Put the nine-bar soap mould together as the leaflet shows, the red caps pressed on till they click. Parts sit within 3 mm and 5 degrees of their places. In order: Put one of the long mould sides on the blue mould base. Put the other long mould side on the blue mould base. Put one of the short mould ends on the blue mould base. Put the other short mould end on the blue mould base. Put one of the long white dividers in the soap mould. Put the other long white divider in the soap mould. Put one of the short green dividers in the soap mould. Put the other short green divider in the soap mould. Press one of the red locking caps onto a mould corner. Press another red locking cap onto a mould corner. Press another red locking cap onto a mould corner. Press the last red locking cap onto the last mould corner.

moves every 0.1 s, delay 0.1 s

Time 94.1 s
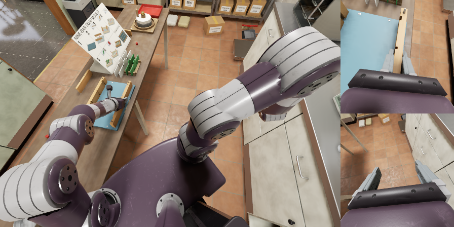C562 R600636351525560576596495472094e554541296 L428684372514570570598500481022e432593285

hold
L499499499
hold
hold
hold
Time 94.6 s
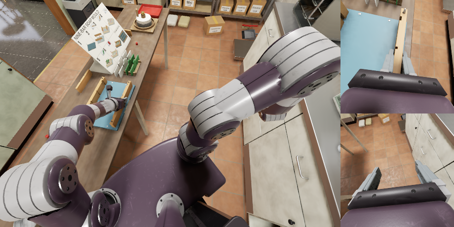C562 R600637351525560576596495472094e554541296 L428684372514570570598499481022e432594285

hold
hold
L500500499500500500511
hold
hold
hold
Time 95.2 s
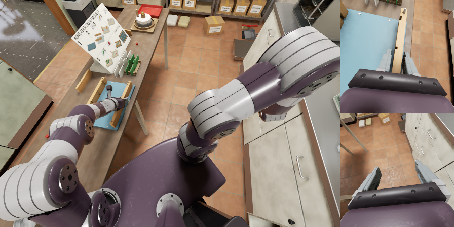C562 R600636351525560576596495472094e554541296 L428684372514570570598499481033e432594285

L500497499
L500488499
L499477499
L496462501
L490454505
L474466515
